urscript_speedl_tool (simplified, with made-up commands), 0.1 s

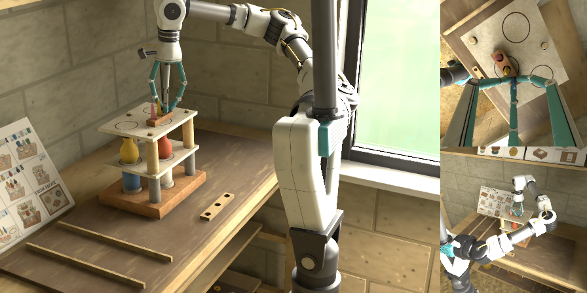R -168 596 1605, -9 100 0, -2 0 100, 15, tips 0 -14 199, 12 7 199, -12 7 199. Base. Camera 887, -1 41 91, 100 2 0

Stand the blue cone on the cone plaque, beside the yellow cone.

speedl(in_tool([0.003, -0.002, -0.048, 0.00, 0.00, 0.00]), a=5)
rq_move(232)
set_thumb([0.000, 0.000, 0.000])
set_index([0.000, 0.000, 0.000])
set_middle([0.000, 0.000, 0.000])
set_base([0.000, 0.000, 0.00])
